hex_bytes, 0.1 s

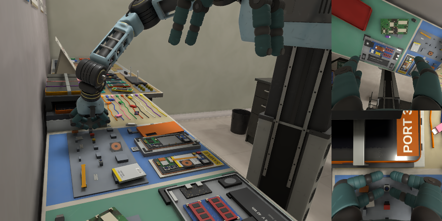R -241 337 757, -15 93 34, 91 0 41, 11, tips 19 -14 110, 19 13 109, -19 12 109, -19 -13 109. L 73 6 321, 0 100 0, -70 0 71, 112, tips 19 66 131, 19 -66 131, -19 -66 131, -19 66 131. Base. Camera 356, 2 32 95, 100 -7 0

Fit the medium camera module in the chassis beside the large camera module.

800800800800800800FFD800800800800800800800800800800800800800800800800800800000800800800800800800800800800800800800800800800
